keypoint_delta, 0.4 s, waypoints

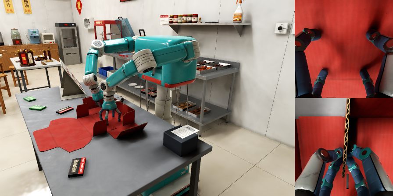R -292 515 1211, 29 94 21, -12 25 -96, 2, tips 0 -7 123, 9 0 122, 0 8 122, -8 0 123. L -226 532 1057, -1 100 0, 99 1 -15, 93, tips 0 53 123, 54 0 123, 0 -53 123, -53 0 123. Base. Camera 547, 0 35 94, 100 1 0

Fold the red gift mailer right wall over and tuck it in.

R503506501499496515497502490t500490500i509500500m500509500r491500500 L501508501506499498497501499t500500500i503500501m500500500r498500500
